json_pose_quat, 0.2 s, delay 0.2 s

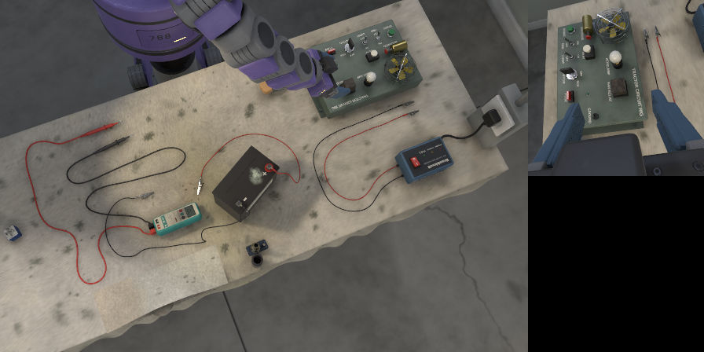R 438 371 185, -13 66 -74, 99 14 -5, 80. Camera 907 9 1303, -24 11 -97, 27 96 4
{"arm": {"position": [0.438, 0.371, 0.185], "rotation": [0.286, -0.619, -0.698, -0.220], "gripper": 0.080}}

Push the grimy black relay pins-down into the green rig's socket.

{"done": true}
